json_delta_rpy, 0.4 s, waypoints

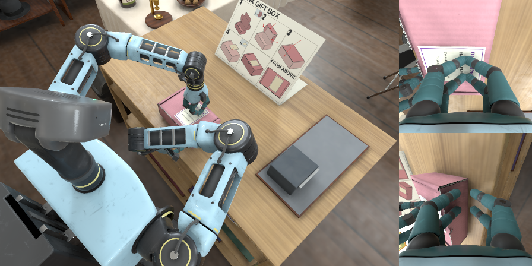R 364 58 895, 63 -10 -77, -76 12 -64, 15, tips 18 -16 131, 19 16 131, -19 17 131, -19 -16 131. L 493 92 937, 1 0 -100, 99 -16 1, 0, tips 19 4 130, 19 -5 130, -19 -4 130, -19 6 130. Base. Camera 54 -313 1715, 40 35 -85, 65 -76 -1

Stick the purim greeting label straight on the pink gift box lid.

{"right": {"position": {"x": -0.1, "y": 0.3, "z": 0.1}, "index": {"index_x": 0.0, "index_y": 1.1, "index_z": -0.6}, "middle": {"middle_x": 0.0, "middle_y": 0.7, "middle_z": 0.0}, "ring": {"ring_x": 0.0, "ring_y": -0.1, "ring_z": 0.0}}, "left": {"position": {"x": -36.7, "y": 6.1, "z": -3.3}, "rotation": {"roll": -0.2, "pitch": 0.4, "yaw": 0.0}, "thumb": {"thumb_x": 0.0, "thumb_y": -17.1, "thumb_z": -9.1}, "index": {"index_x": 0.0, "index_y": 24.7, "index_z": -15.8}, "middle": {"middle_x": 0.0, "middle_y": 23.6, "middle_z": -14.4}, "ring": {"ring_x": 0.0, "ring_y": -23.4, "ring_z": -13.9}}, "base": {"forward": -0.1, "left": 0.1, "turn_left": 0.0}}
